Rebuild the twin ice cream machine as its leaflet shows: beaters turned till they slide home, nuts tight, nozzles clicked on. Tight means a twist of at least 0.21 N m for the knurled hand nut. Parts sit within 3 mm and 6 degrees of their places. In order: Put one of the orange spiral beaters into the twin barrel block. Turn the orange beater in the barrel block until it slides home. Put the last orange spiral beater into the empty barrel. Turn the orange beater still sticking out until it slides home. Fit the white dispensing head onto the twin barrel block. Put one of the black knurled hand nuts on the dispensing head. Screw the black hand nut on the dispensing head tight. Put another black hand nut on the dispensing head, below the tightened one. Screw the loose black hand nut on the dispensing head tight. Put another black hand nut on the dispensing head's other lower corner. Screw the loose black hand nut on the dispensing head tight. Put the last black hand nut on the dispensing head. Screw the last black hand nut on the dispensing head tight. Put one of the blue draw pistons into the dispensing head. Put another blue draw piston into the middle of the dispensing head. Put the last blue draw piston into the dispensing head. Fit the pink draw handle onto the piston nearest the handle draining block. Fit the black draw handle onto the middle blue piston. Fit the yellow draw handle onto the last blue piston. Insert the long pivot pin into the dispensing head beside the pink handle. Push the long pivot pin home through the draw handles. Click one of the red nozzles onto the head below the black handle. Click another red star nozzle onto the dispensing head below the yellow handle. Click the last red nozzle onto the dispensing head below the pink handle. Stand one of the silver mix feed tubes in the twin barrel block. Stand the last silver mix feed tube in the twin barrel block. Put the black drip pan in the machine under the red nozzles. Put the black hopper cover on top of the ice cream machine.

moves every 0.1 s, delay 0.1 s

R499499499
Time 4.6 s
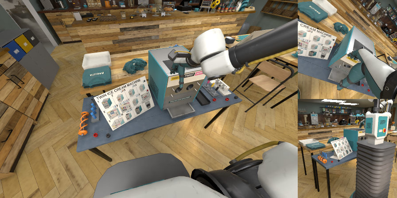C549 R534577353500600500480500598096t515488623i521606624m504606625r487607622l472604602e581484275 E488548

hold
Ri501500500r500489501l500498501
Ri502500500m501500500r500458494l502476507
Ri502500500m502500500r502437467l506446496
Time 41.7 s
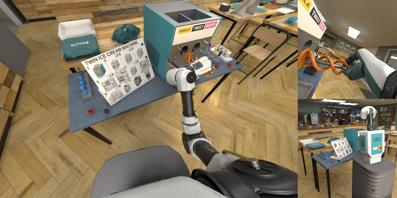C556 R577587364566561544560422517006t516535624i523555624m507557625r490543556l478542551e555622273 E488548

hold
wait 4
R497497502503500499500
R494496506506500498500
R491496511509499497500
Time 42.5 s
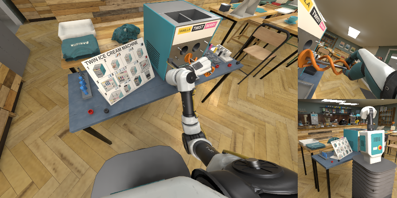C556 R577587365566559545560421515006t516535624i523555624m507557625r490543556l478542551e552622274 E488548

R489496514511498497500
R490497513510498498500
R493497509507499498500
R496497504504500499500
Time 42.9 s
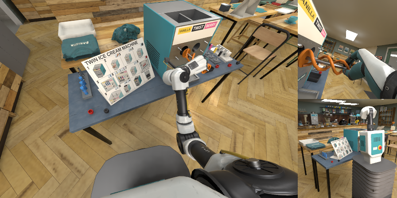C556 R573586371567551554557418506006t516535624i523555624m507557625r490543556l478542551e546623274 E488548

hold
hold
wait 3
R500498499501500500500
hold
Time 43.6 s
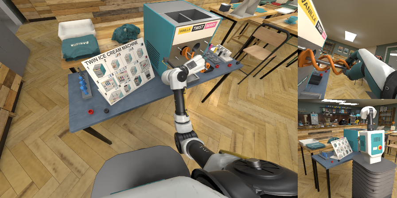C556 R573586372568550554556418505006t516535624i523555624m507557625r490543556l478542551e546623274 E488548

hold
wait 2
R499497499t505528487
R498497501
R497497503
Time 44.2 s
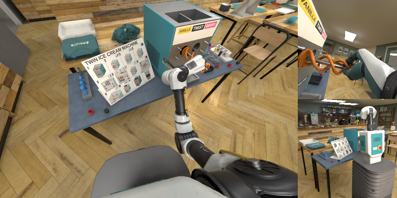C556 R573586372568549554556417505006t516535624i523555624m507557625r490543556l478542551e546622274 E488548

R496498504
R496497504
R497497504
R497497504
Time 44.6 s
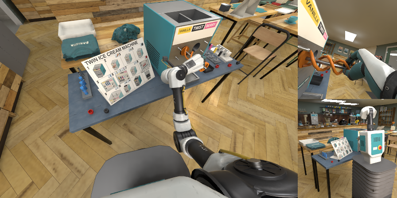C556 R572586374568549554556417505006t515535624i523555624m507557625r490543556l478542551e544622276 E488548

R497498504
R496497504
R496497504
R496498504
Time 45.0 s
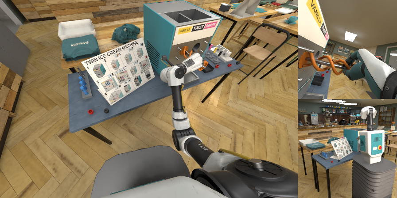C556 R571586376568549554556418505006t515535624i523555624m507557625r490543556l478542551e543621277 E488548

R496498504
R497497503
R498497502
hold
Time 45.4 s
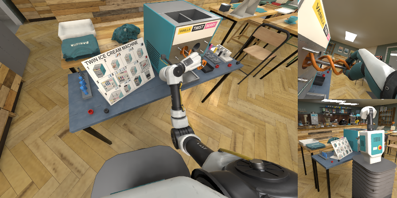C556 R570586378568549554556417505006t515535624i523555624m507557625r490543556l478542551e541620279 E488548

hold
R499497499
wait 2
R497498502
R496498506
R493497511
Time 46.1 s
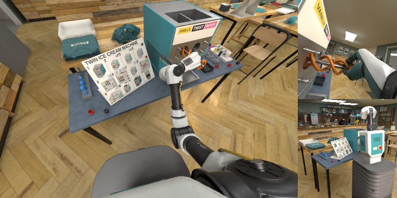C556 R570586379568549554556417505006t515535624i523555624m507557625r490543556l478542551e540619280 E488548

R492497513
R491497515
R491498516
R491497516
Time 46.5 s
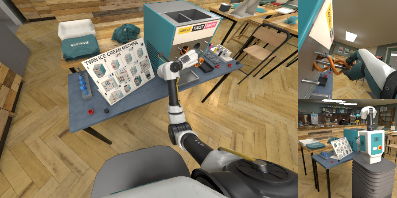C556 R567586385568549554556417505006t515535624i523555624m507557625r490543556l478542551e537616284 E488548

R491497515
R491497515
R491497515
R493498512
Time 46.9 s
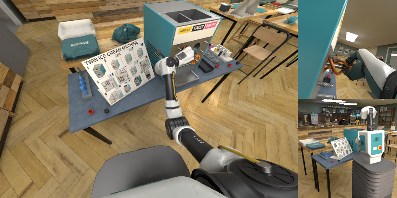C556 R564586392568549554556417505006t515535624i523555624m507557625r490543556l478542551e533612289 E488548

R494498509
hold
hold
hold
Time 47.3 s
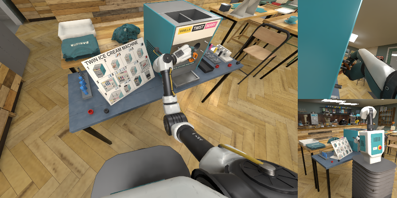C556 R562586395568549554556417505006t515535624i523555624m507557625r490543556l478542551e532610291 E488548

Rt504521492i500498500m498483490
Rt501508498i500499500m499494497
Rt500499500i500501500m500501500
Rt500497500i500503500m501503500
Rt501496500i500506500m501504500
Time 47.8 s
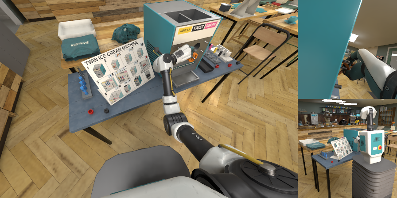C556 R562586395568549555556418504009t515533624i523556624m507559626r490543556l478542551e532610291 E488548

Rt501484500i501519501m500517500r500498504l500498503
Rt501481500i500519501m499517500
Rt500484499i500514500r500498507l501498506
Rt499495500i500505500r500500504l501500504
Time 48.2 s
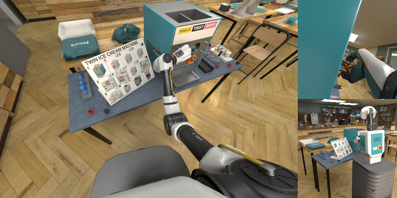C556 R562586395568549555556418504043t516516624i523574625m507575625r490541559l478540553e532610291 E488548

Rt499502500r500500504l501500502
Rl500500502
Rr500500502
Rr500500502l500500502
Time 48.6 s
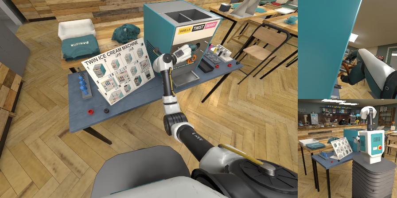C556 R562586395568549555556418504046t515516624i523577625m506578625r490541565l478540558e532610291 E488548

hold
Rr500499501
Rl500499501
R497496497t500512500i500488500m500488500
R493493494
R487489489t500511500i500487500m500488500l501500500
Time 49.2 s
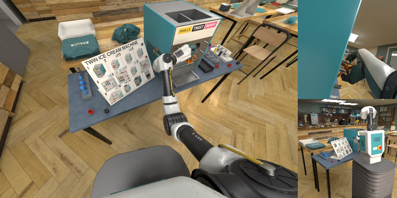C556 R561585395568549555556418504029t515524624i524568626m506569626r490540566l478539560e531611291 E488548

R481485484t500497500i500494500
R481484479i500495500m500495500
R488486475t500507499i500497499m500497499
R498491472t502520495i499493497m500493496r500500497l500500498
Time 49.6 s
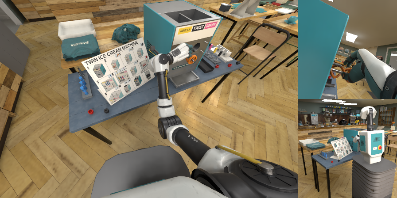C556 R555580387568549555557418504022t515524624i524561625m506562625r490540566l479539560e525613286 E488548

R506495470t500504500i500499500m500499500r500500501l499500500
R512500472502499494500t500500501i500502501r500500501l500500501
R514506476506498485500t499497501i500502501m500501501r500500501l500500501
R513511482509497477500t501513496i499494498m499494497r500500498l501501498
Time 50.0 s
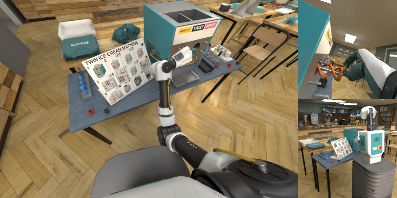C556 R559580377571542557549413502013t515532624i523560625m506560625r490540566l479539560e527620276 E488548

R510512488510495472500t500501500i500499500m500499500r499500500l501500500
R509513493508492470500t501505499i500497499m500497499r500500498l500500499
R509513495507489470500t499495502i501503501m500503502r500500501l500500501
R510511497506487471500t499496502i501503501m500503501l500500501
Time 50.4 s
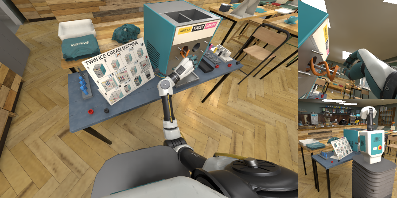C556 R564584374573505568512401494004t516538623i523557624m506557624r490540565l479539559e536627263 E488548

R510509498505487472500
R510508498503486471500
R509507498502485472500i500501500
R510505498500484472500
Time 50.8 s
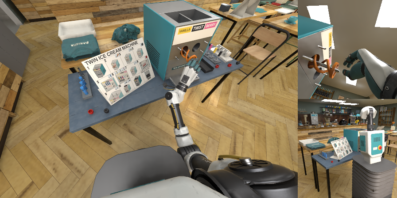C556 R567587374555476580475404489012t515533625i524560625m506560625r490540566l479539560e553628257 E488548

R509504499499484473500
R509503499498484473500
R509502498497483473500
R509500498496483473500
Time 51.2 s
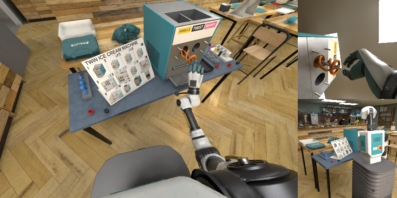C556 R569589374524463590444419482012t515533625i524560625m506560625r490540566l479539560e573623255 E488548

R508499498495483473500
R507498498494483473500
R507498497492484474500
R507498496491484474500
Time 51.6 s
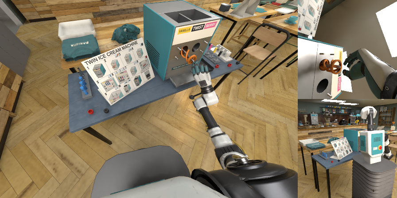C556 R571589374489469595423442472012t515533625i524560625m506560625r490540566l479539560e590613257 E488548

R507496495491485474500
R507495495491486475500
R506496495491488478500
R504496496492491482500
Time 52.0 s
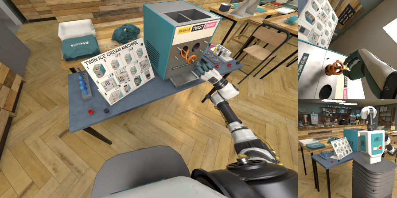C556 R573590373464489593414466462012t515533625i524560625m506560625r490540566l479539560e603600260 E488548

R503497496494494487500
R502497497496497492500
hold
hold
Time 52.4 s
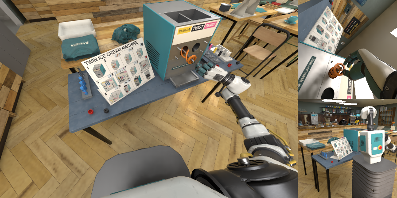C556 R574590372458500591412475460012t515533625i524560625m506560625r490540566l479539560e606595262 E488548

hold
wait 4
R496498503
R492497508500499500500
R488496514
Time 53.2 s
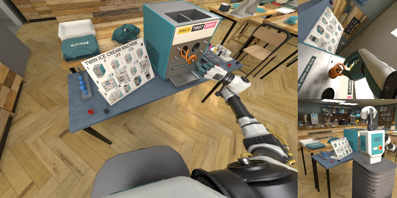C556 R573589374458500591412475459012t515533625i524560625m506560625r490540566l479539560e604597264 E488548

R487496518500499501500
R488497517
R490497515
R491497514
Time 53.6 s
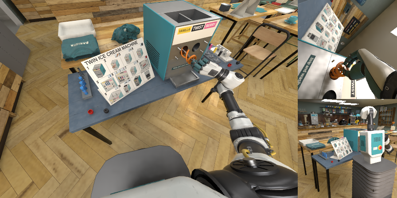C556 R568589380457499590413474458012t515533625i524560625m506560625r490540566l479539560e597600272 E488548

R491497516
R491497518
R491496519m500501501
R491496519
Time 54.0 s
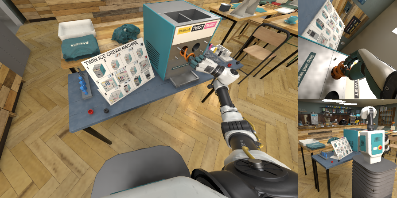C556 R565588388457499590413474458011t515534625i524560625m506560625r490540566l479539560e590600281 E488548

R491496519
R491496519
R492495518
R493496515
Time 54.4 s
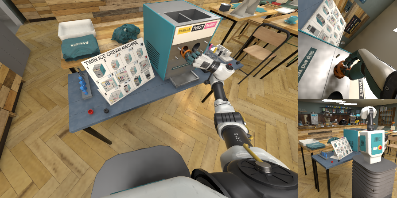C556 R562588396457499590413474458011t515534624i524560625m506560625r490540566l479539560e583598290 E488548

R494496511
R496497505m501502500
hold
hold
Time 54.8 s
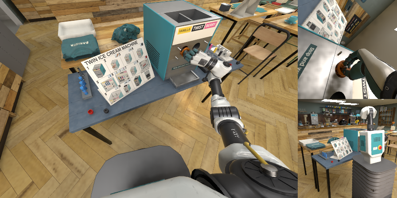C556 R561587399457500590413474458012t515534624i524560625m507560625r490540566l479539560e581596293 E488548

hold
R498498499m500501501
R498498500
R497498502m499501501
R497498504
R496497504
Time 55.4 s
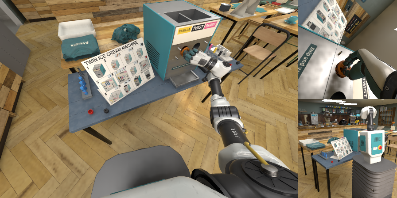C556 R560587400457500590413474458012t515534625i524560625m506560625r490540566l479539560e580595295 E488548

R496498504
R496497503
R497497504
R497498504
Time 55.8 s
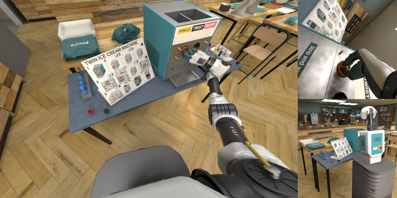C556 R559587402457499590413474458011t515534624i524560625m506560625r490540566l479539560e578594297 E488548

R496498505t500499500
R499498498
Rt500498500m501504502
hold
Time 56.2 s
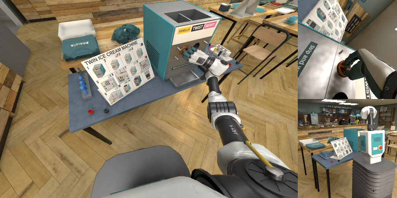C556 R559588402457499590413474458010t515534624i524560625m506559625r490540566l479539560e578594297 E488548

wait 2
Rt500498501m500504502
R498498499500500499500
R498498500502500496500
R498498500503500492500t500497500
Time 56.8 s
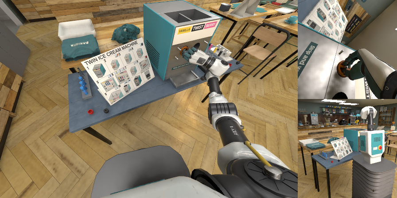C556 R559587402457500590413476458010t515534624i524560625m506559625r490540566l479539560e578594297 E488548

R498498500504500490500
R498497500504500490500m500505501
R498497500505500490500t499496501m500506502
R498498500505500490500
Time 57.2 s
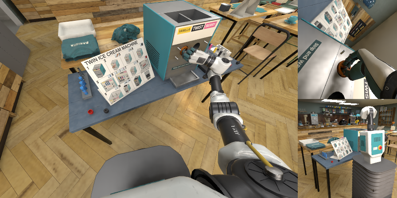C556 R559587403457500590410489457010t516535624i524560625m506558624r490540566l479539560e579592297 E488548

R498498500505500490500
R498498500505500490500
R498497500505501490500t499495501m501507502
R498497500504501490500t498495502m501508503
